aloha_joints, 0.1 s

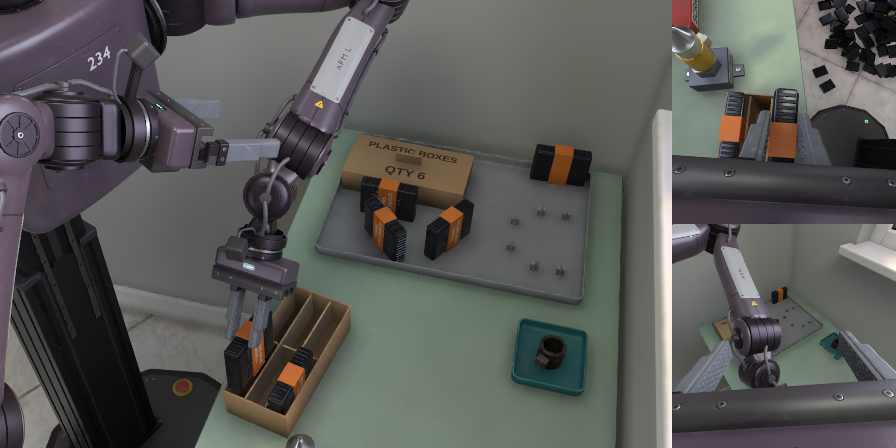R joints 61 26 -26 144 -84 -11 -72, 327 64 478, 29 86 -42, 96 -26 13, 110. L joints 85 51 -117 131 -30 -19 -108, 337 18 138, 15 -56 -81, -98 -18 -6, 27. Torso joints 847. Base. Camera 832 -454 1052, -40 57 -72, 82 58 0
[1.481, 0.887, -2.037, 2.284, -0.521, -0.329, -1.888, 0.24, 1.070, 0.454, -0.453, 2.519, -1.466, -0.197, -1.257, 1.00, 0.847, 0.000, 0.000, 0.000]

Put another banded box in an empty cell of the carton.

[1.493, 0.848, -2.023, 2.243, -0.574, -0.277, -1.838, 0.21, 1.069, 0.455, -0.451, 2.519, -1.466, -0.196, -1.258, 1.00, 0.847, 0.000, 0.000, 0.000]
